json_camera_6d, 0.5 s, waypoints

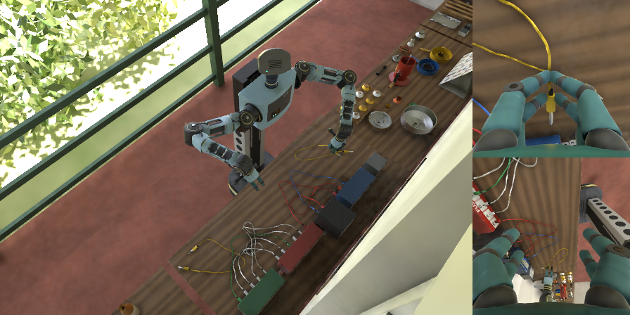R 86 108 1648, 26 37 89, -59 -67 45, 89, tips 19 -52 131, 19 52 131, -19 52 131, -19 -52 131. L 597 -51 2035, -1 46 89, 84 -48 26, 0, tips 19 3 131, 19 -7 132, -19 -13 130, -19 12 130. Base. Camera 2594, -5 -53 -85
{"right": {"position": [0.086, 0.108, 1.648], "rotation": [-0.767, 0.641, -0.044, -0.587, -0.672, 0.451], "gripper": 0.089, "thumb": [0.019, -0.052, 0.131], "index": [0.019, 0.052, 0.131], "middle": [-0.019, 0.052, 0.131], "ring": [-0.019, -0.052, 0.131]}, "left": {"position": [0.597, -0.051, 2.035], "rotation": [-0.548, -0.745, 0.380, 0.837, -0.485, 0.255], "gripper": 0.000, "thumb": [0.019, 0.003, 0.131], "index": [0.019, -0.007, 0.132], "middle": [-0.019, -0.013, 0.130], "ring": [-0.019, 0.012, 0.130]}, "base": [0.000, 0.000, 0.000]}

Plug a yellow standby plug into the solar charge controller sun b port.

{"right": {"position": [0.085, 0.108, 1.648], "rotation": [-0.766, 0.641, -0.043, -0.587, -0.672, 0.452], "gripper": 0.089, "thumb": [0.019, -0.052, 0.131], "index": [0.019, 0.053, 0.131], "middle": [-0.019, 0.052, 0.131], "ring": [-0.019, -0.052, 0.131]}, "left": {"position": [0.596, 0.048, 1.979], "rotation": [-0.703, -0.662, 0.260, 0.707, -0.615, 0.349], "gripper": 0.000, "thumb": [0.019, -0.018, 0.118], "index": [0.019, 0.026, 0.109], "middle": [-0.019, 0.017, 0.113], "ring": [-0.019, -0.016, 0.113]}, "base": [0.000, 0.000, 0.000]}
